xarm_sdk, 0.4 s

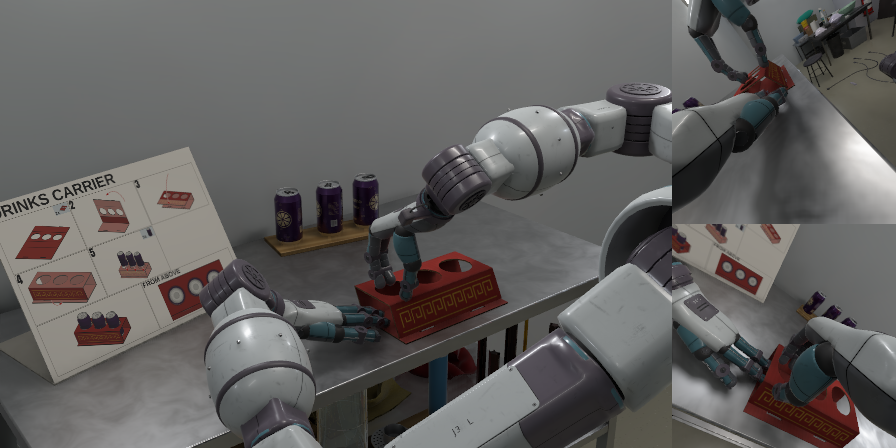R 651 227 884, 3 0 -100, 99 10 3, 38, tips 21 29 153, 30 87 155, 6 88 155. L 654 360 754, 4 -21 -98, -14 97 -22, 39, tips 73 -128 92, 38 -181 115, 7 -194 120. Base. Camera -443 970 1530, 80 -46 -37, -51 -86 -2
right.set_servo_cartesian([651.1, 227.3, 883.7, 178.1, 0.2, 95.5])
right.set_gripper_position(270)
right.move_thumb(21.5, 29.0, 153.4)
right.move_index(29.9, 87.0, 154.5)
right.move_middle(6.1, 87.6, 154.6)
left.set_servo_cartesian([654.4, 360.3, 754.5, -167.4, 0.5, -171.7])
left.set_gripper_position(279)
left.move_thumb(72.5, -128.0, 91.5)
left.move_index(37.7, -180.8, 114.9)
left.move_middle(7.3, -194.1, 120.0)
base.move(0.0, 0.0, 0.0)

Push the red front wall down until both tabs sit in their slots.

right.set_servo_cartesian([652.5, 227.6, 881.8, 177.9, 0.1, 95.5])
right.set_gripper_position(268)
right.move_thumb(21.6, 28.2, 153.5)
right.move_index(29.8, 86.6, 155.0)
left.set_servo_cartesian([652.0, 360.7, 736.0, -175.3, -1.0, -172.6])
left.set_gripper_position(171)
left.move_index(38.0, -176.2, 119.9)
left.move_middle(8.7, -164.7, 147.3)
